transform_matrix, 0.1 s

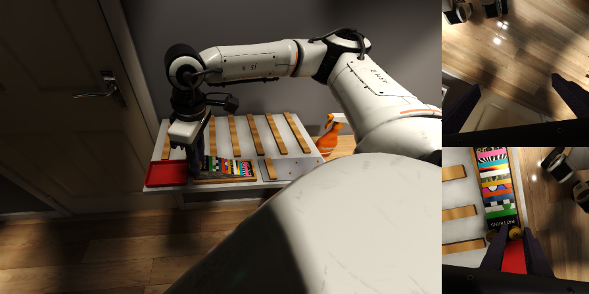R 403 -201 80, 0 0 -100, -57 82 0, 28. L 405 245 254, 0 0 -100, 0 100 0, 128. Base. Head -40 46. Camera 131 -52 458, 53 -45 -72, -65 -76 0
right matrix: -0.823 -0.568 0.001 0.403 -0.568 0.823 0.004 -0.201 -0.003 0.003 -1.000 0.080; gripper: 0.028
left matrix: -1.000 -0.001 0.000 0.405 -0.001 1.000 0.000 0.245 0.000 0.000 -1.000 0.254; gripper: 0.128
base: 0.000 0.000 0.000
head: -0.706 0.801

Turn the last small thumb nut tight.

right matrix: -0.822 -0.569 0.000 0.403 -0.569 0.822 0.004 -0.201 -0.003 0.003 -1.000 0.080; gripper: 0.009
